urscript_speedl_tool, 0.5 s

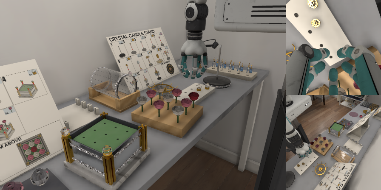R 204 308 889, 0 100 -1, -63 -1 -77, 34, tips 0 -25 147, 24 -8 147, 15 20 146, -14 20 146, -24 -8 147. Base. Camera 431, -1 41 91, 100 3 0

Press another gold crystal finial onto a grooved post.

speedl(in_tool([-0.002, -0.147, 0.052, 0.01, 0.00, -0.12]), a=5)
rq_move(200)
set_thumb([0.000, 0.000, 0.000])
set_index([0.000, 0.000, 0.000])
set_middle([0.000, 0.000, 0.000])
set_ring([0.000, 0.000, 0.000])
set_little([0.000, 0.000, 0.000])
set_base([0.000, 0.000, 0.000])
